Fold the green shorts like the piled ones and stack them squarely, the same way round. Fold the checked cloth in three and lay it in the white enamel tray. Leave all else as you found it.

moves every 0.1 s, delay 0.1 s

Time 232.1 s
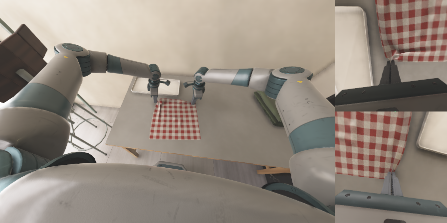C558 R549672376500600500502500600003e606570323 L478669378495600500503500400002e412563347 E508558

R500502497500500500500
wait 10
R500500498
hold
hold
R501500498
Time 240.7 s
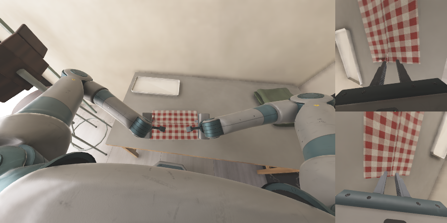C558 R548664327502590544502456590036e628582305 L475664329501589545498545411035e403583339 E508558

R499494470477500500500 L502495470477500500500
R499497471478500500500 L501497471478500500500
R499499475480500501500e500485505 L502499475480500500500
R498500479482500501503 L502500479483500500503
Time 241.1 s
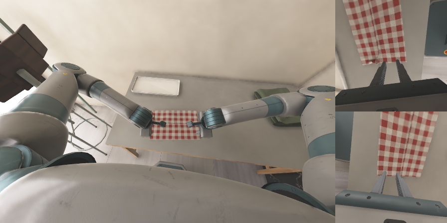C558 R548662318502598520502480598035e629575307 L475662319500598520498520402035e400577340 E508558

R499500485486500501500 L501501485486499500500
R499501489490500500500 L500502489490500500500
L500501494494500500500
hold
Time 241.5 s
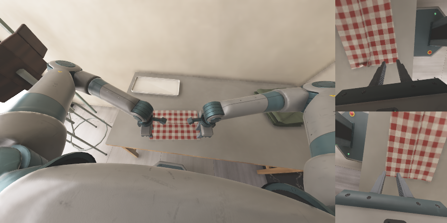C558 R548663312501600502502498600038e629572309 L476663313500600503498503400038e399575339 E508558

R500500498499500500500
hold
hold
hold
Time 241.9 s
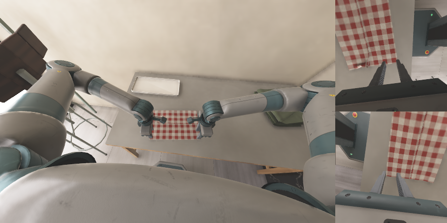C558 R548663311501600500502500600038e628572309 L476663313500600500498500400038e398575339 E508558

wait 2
L500498505500500500497
L500497512500500500493
L500496522
L500496529500500500495
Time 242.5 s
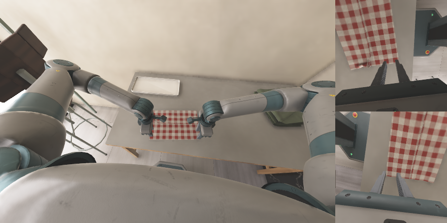C558 R548663311501600500502500600038e628572309 L476662316500600500498500400031e398573339 E508558

L500496534
L500497535500500500496
L500499536
L500501535500500500496e501490502
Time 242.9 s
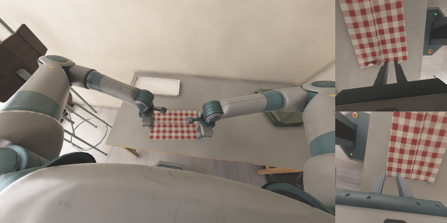C558 R548663311501600500502500600038e628572309 L476662326500600500498500400022e396570340 E508558

L500506534e504492503
L500509531e504497502
L500514522
L499518511
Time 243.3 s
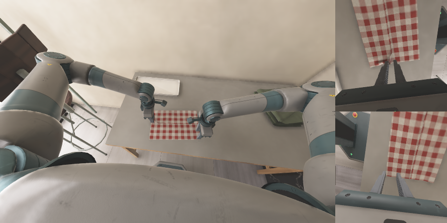C558 R548663311501600500502500600038e628572309 L476665338500600499498499400018e397568340 E508558

L498517503
L498514500
L499508499
hold
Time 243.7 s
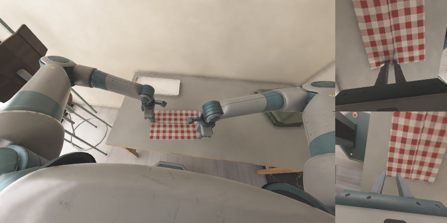C558 R548663311501600500502500600038e628572309 L475670339500600500498500400018e397570340 E508558

hold
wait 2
L500501499
L500502498
L500504498
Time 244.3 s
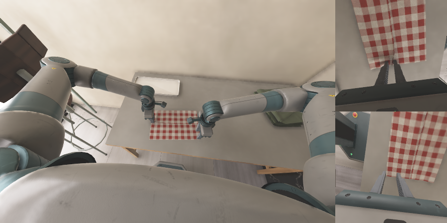C558 R548663311501600500502500600038e628572309 L475671339500600500498500400018e397571339 E508558

L500504498
L500505499501499500500
L500504499
L500503499
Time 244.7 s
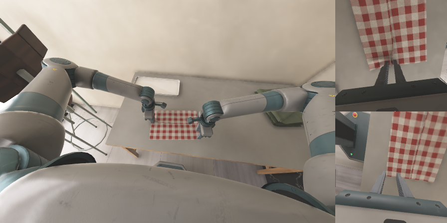C558 R548663311501600500502500600038e628572309 L476672339500600500499500400018e397572339 E508558

L500499499500500500500
hold
hold
hold
